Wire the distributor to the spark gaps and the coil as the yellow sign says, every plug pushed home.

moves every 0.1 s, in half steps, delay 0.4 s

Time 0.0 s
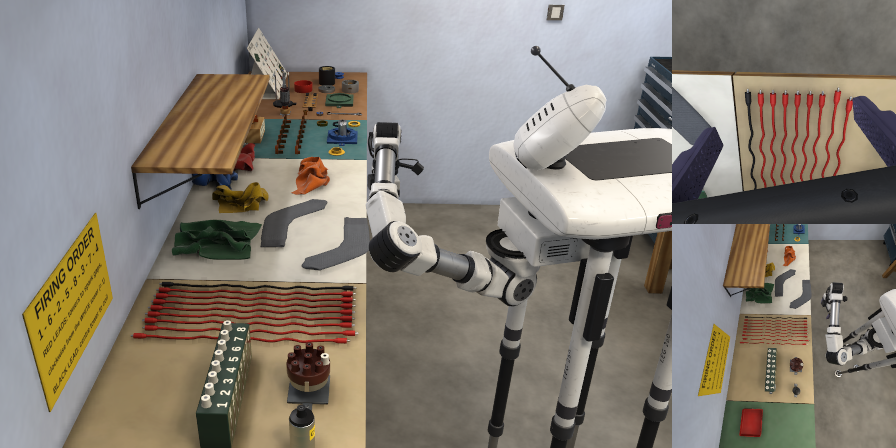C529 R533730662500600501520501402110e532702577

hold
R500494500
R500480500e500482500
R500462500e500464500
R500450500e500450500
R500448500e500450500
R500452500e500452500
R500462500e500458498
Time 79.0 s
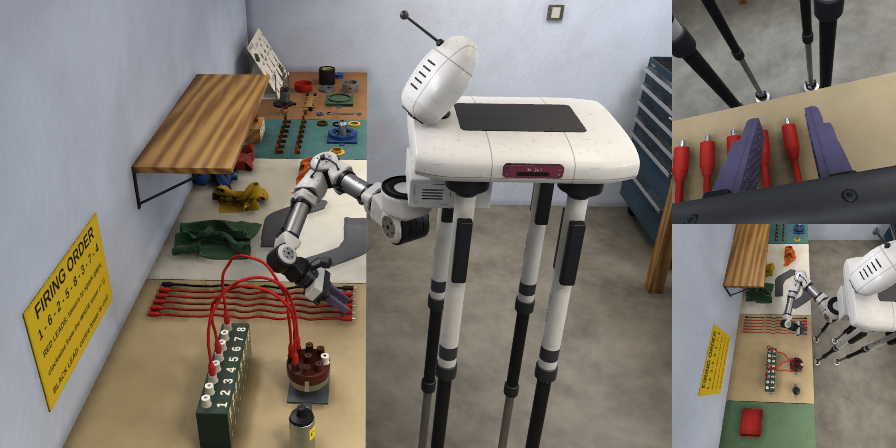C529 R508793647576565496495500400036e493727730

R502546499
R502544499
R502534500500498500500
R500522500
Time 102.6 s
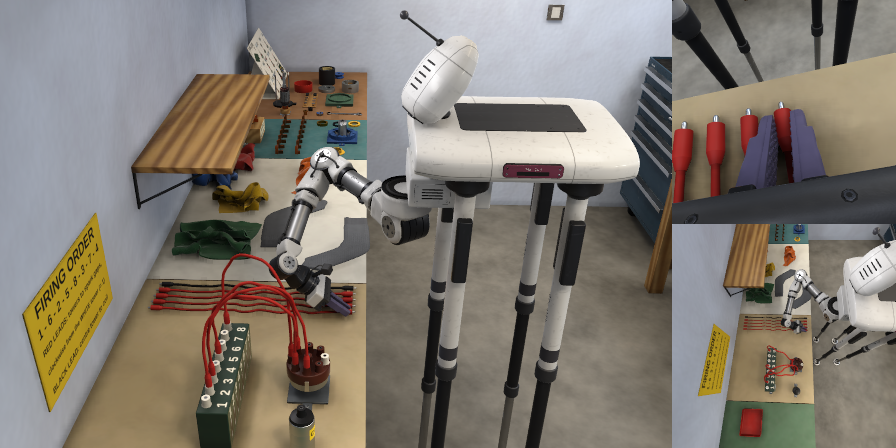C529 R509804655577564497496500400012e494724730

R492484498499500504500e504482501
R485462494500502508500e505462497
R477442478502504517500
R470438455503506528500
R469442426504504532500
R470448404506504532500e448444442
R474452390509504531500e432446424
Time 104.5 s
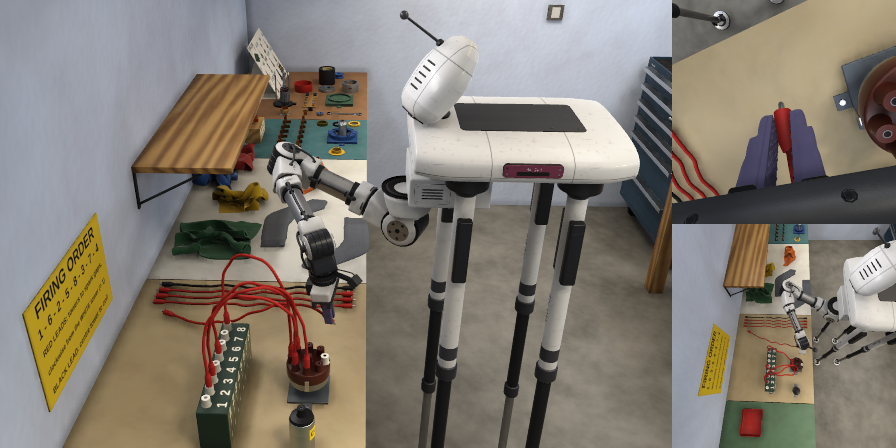C529 R495773604505599510478511403012e465700683

R461498468510510552500
R469510482511506540500
R479516493508504527500
R490512500
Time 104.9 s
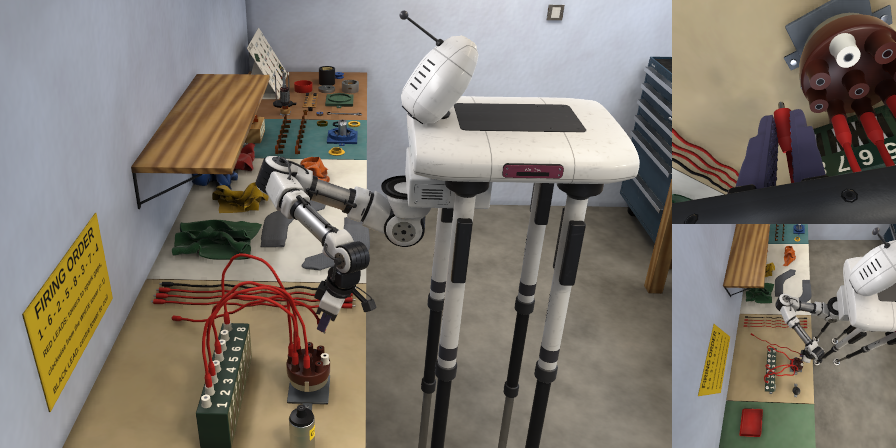C529 R489769591465592516467504406012e462697656

hold
R500500502502500500500
hold
R500500500
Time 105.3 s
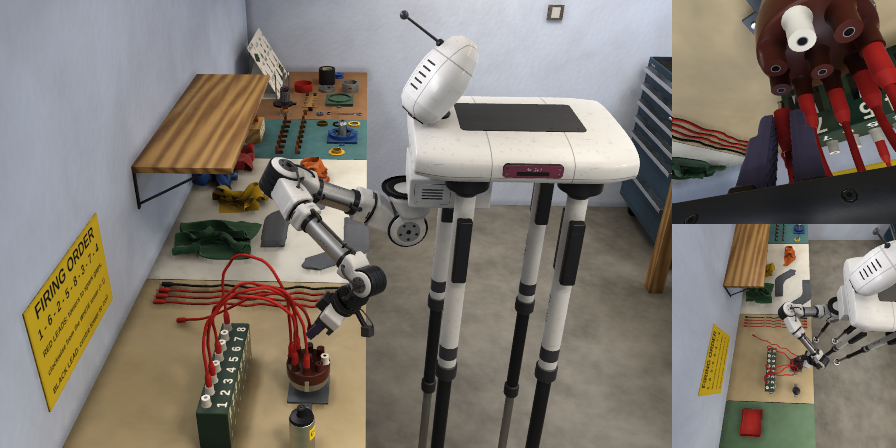C529 R483770587442578524462500408012e466692640

hold
R500504500
R500508500
R500512498500500502500
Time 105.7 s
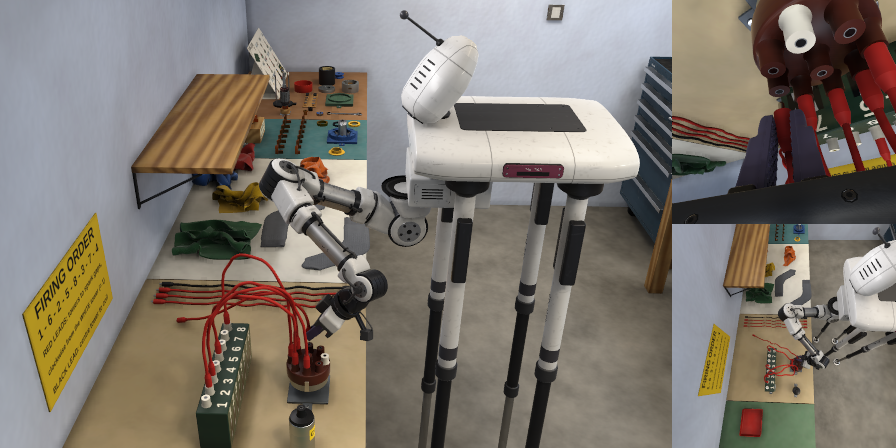C529 R483770587440576525461500408012e466692638

R502510499
R502510500
R500510500
R500514500
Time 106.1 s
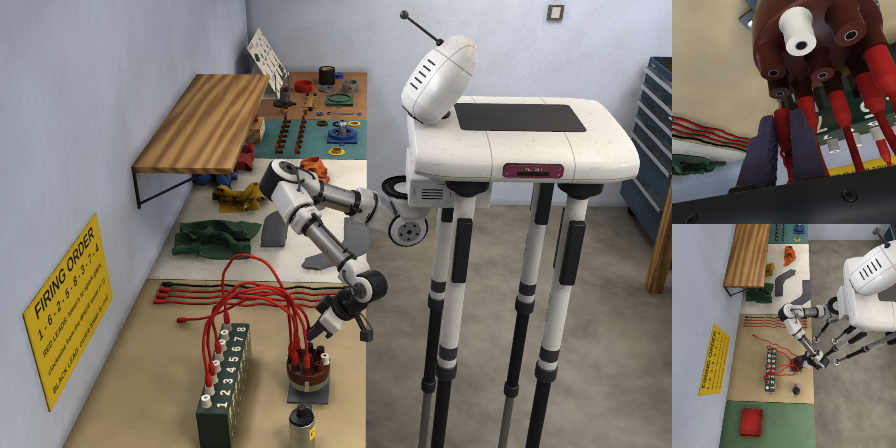C529 R483771587440576525461500408012e466693638

R500516500499500498500
R500524500499500496500
R500530500498500491500
R500534500
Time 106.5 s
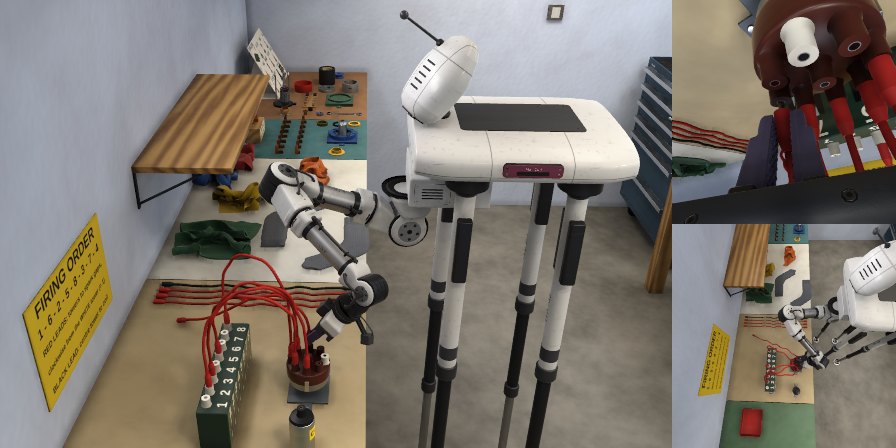C529 R483773587440576525461499408012e466694637

R498540500e490516508
R500536500498500491500e492514506
R500534500
hold
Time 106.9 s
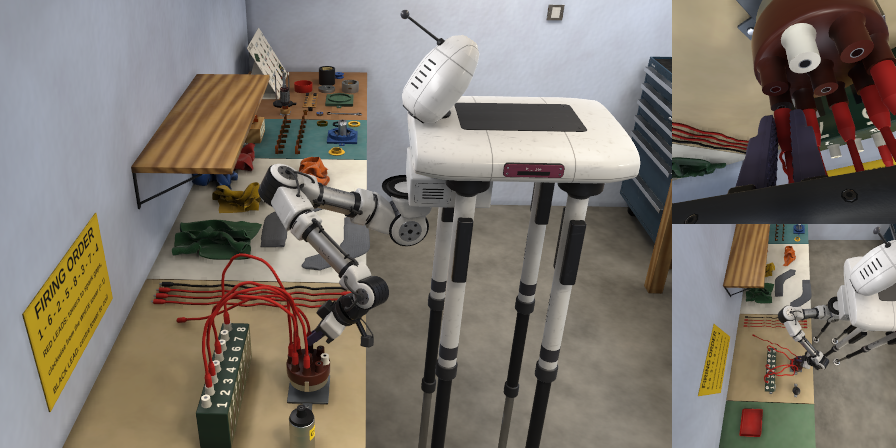C529 R483774587439575525461499408012e465695636

hold
R500520500498500493500
R500508500499500496510
R500504500499500498508
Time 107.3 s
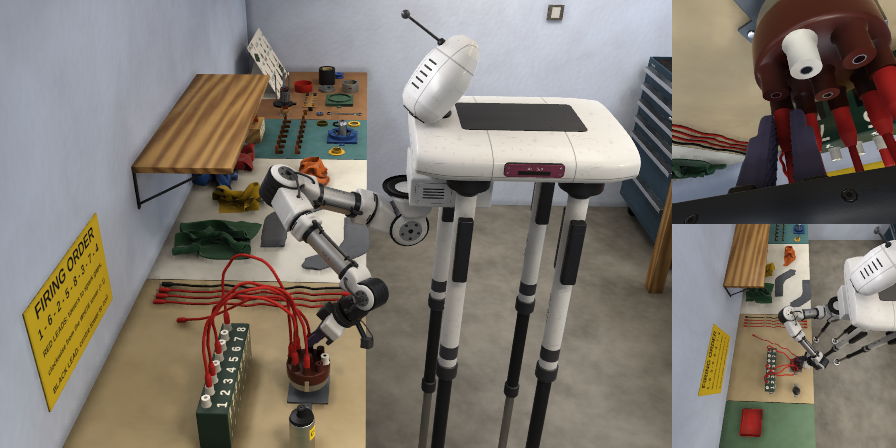C529 R483775587439575525461499408012e465695636

hold
hold
R504498499
R520488493
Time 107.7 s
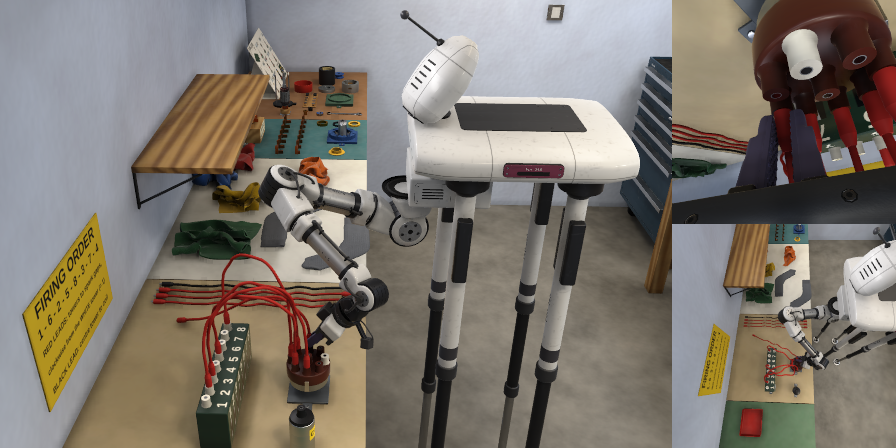C529 R483775587439575525461499408012e466695635

R537476484500496498500
R549468477498480491500e514482487
R553468476496464483506
R551472486498448468500
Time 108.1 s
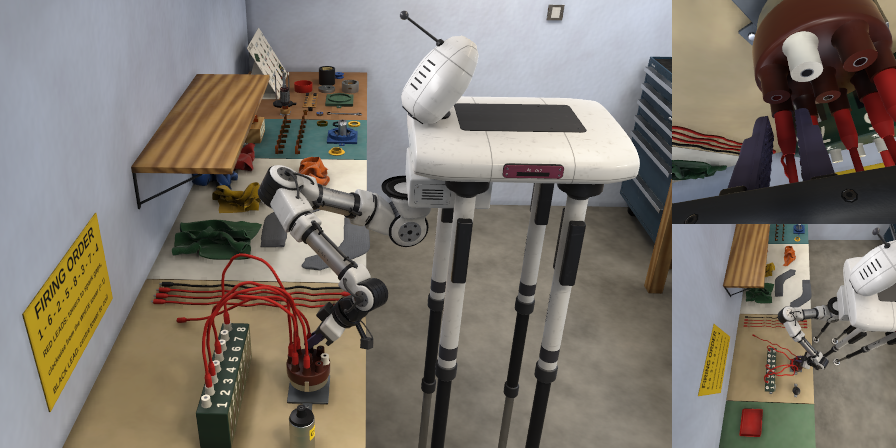C529 R483776587440576525461499408020e465695636

R544478497500440457516
R529484515508436451500
R513490532514438450521
R496496549520440451500
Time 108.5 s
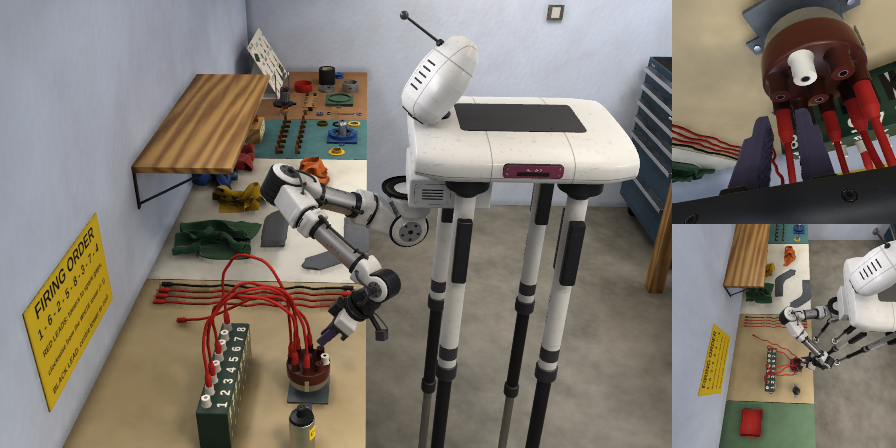C529 R492770583442580517473500404020e467693634

R484500558523438456509e486562608
R469502568523436466500e497554602
R457504574521436474500e507544598
R446504577517436482500e521518600
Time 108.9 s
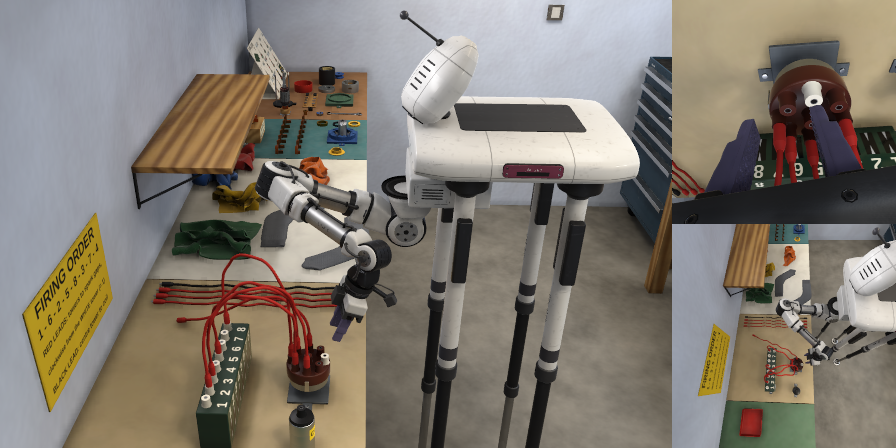C529 R498766585466594501515507401051e461700653

R438504577514434487500e528508602
R430504575510434492500e537498602
R423506571508434494500e540502595
R415506568505434495500e542508587
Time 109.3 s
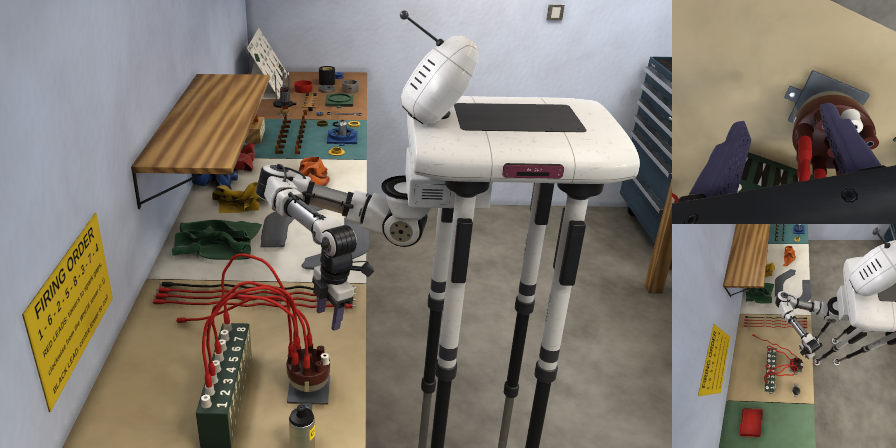C529 R493767598489599507557512419060e459712675

R410506562506436493500e540504572
R404508556507436496500e536492554
R398510553509438496500e528494538
R393512548511438499500e516508527
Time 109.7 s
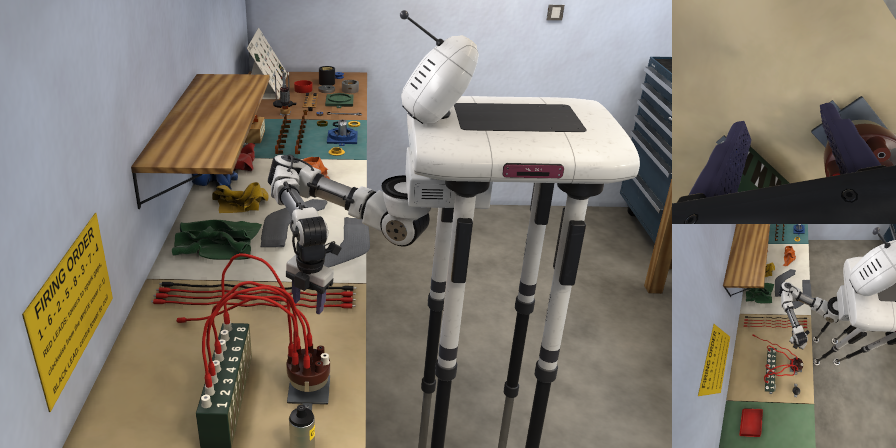C529 R479767613493599511587511453060e466713695

R388512544511442499500e507516514
R382514543513444499500e500514506
R379516540512446501500e497508497
R375518539514446501500e490508489
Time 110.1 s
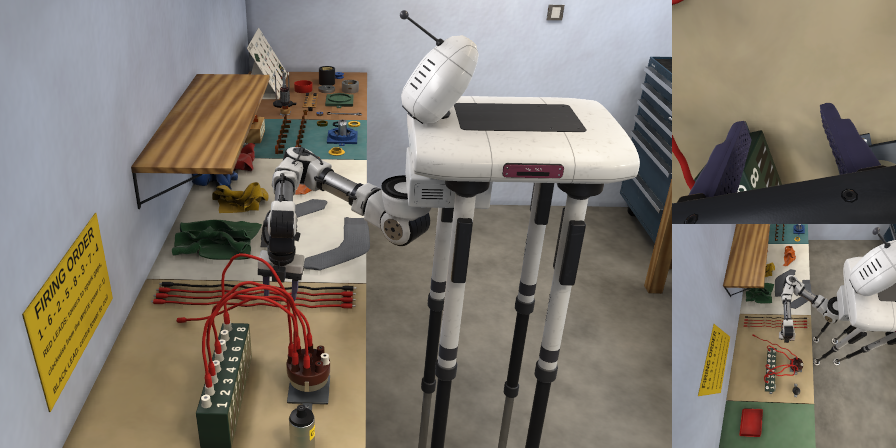C529 R460769625493599512600508494060e473713707

R372520536514448503500e487506485
R372524534515448506500e484506480
R375526531515450508500e484508480
R391530524514452510500
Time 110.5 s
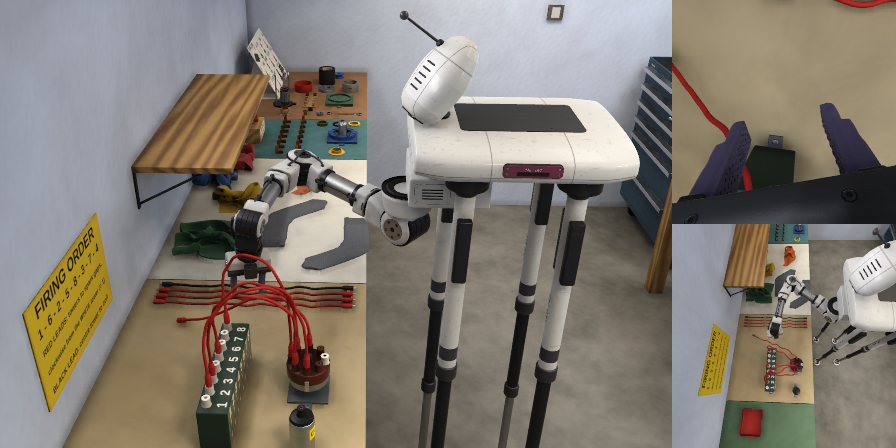C529 R437772634489598517594505533060e474716709

R411532517512454509500e488526489
R445532505510462511500e493530496
R474526498506472508500
R493516494502484507500
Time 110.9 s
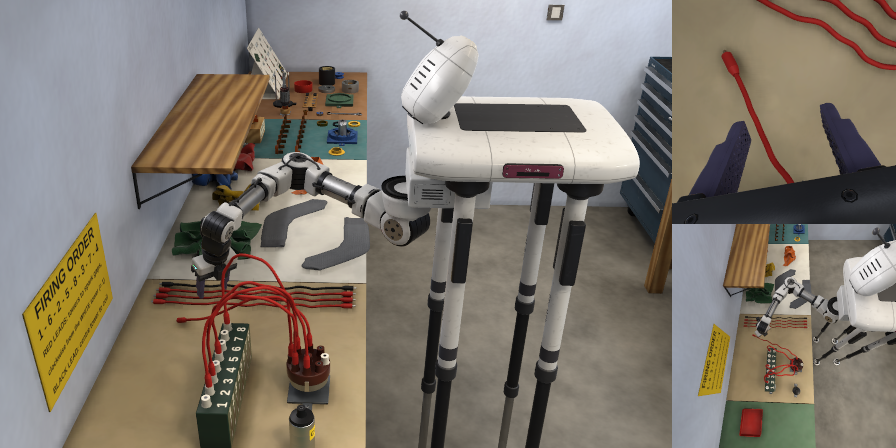C529 R412776642481596521577501564060e471717706

R497506495
hold
R500500498500500500500
hold
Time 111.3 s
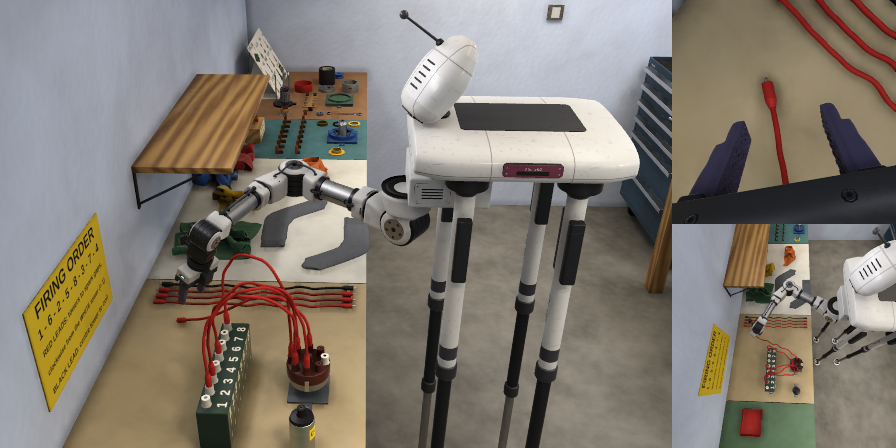C529 R400782644471593522560500580060e470722705

R491508502502500500476
R476522506503500503500
R456546512504498507500
R443568515506498510500
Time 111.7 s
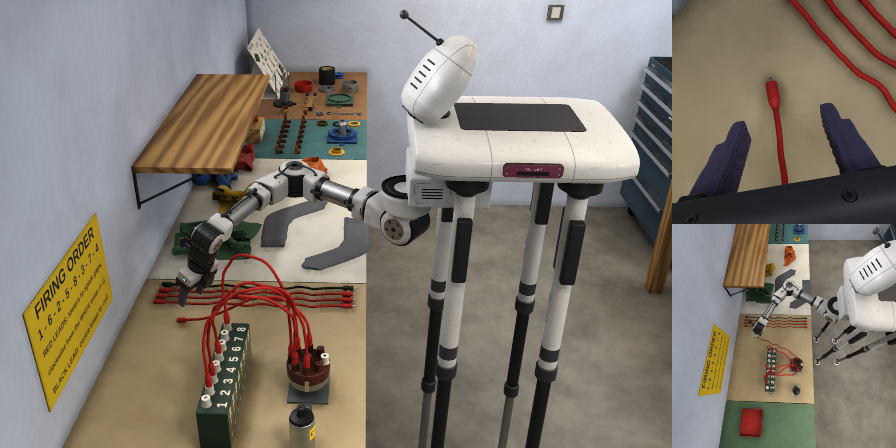C529 R400783644468593521556500583060e470722705

R452578511506498510487
R482576500505500505500e489534485
R504560493e494522490
R513542491
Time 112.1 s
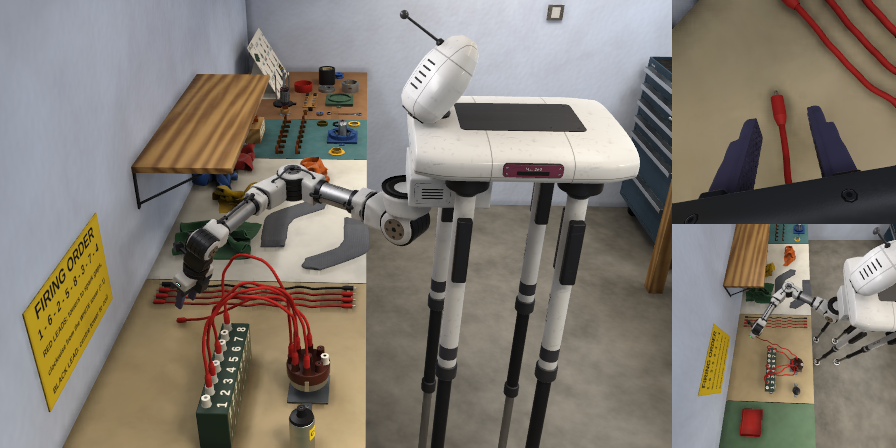C529 R394789645466591523555500584036e469725704

R509522496
R505510497
hold
hold
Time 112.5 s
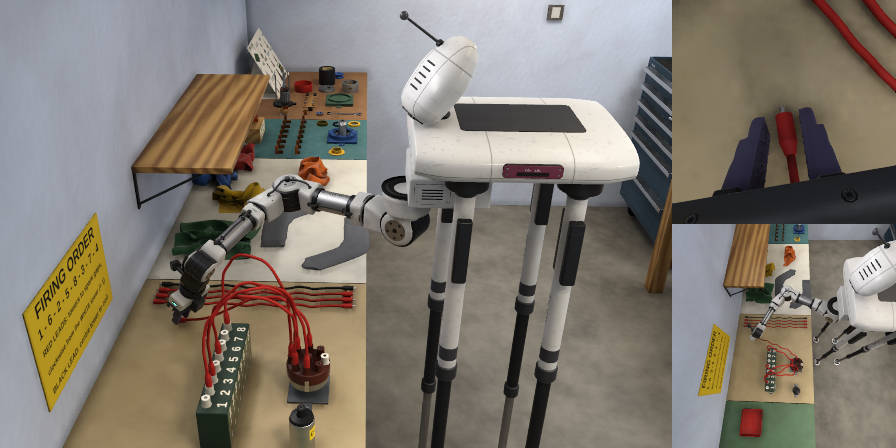C529 R390803645463589525555499584027e467732700

R500504498500500500474
hold
hold
hold
R500504500
